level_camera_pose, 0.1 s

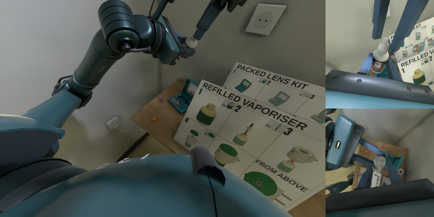R 99 82 350, -33 89 33, 29 -23 93, 38. L 75 130 365, 74 35 58, 40 46 -79, 35. Base. Head 17 49. Camera 505, 0 75 66, 100 0 0
R525520337467589533529477593038 L519533341574535558540546421035 B500500500 E500500

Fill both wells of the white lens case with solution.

R524522338467589533529477593038 L519533341574535558540546421000
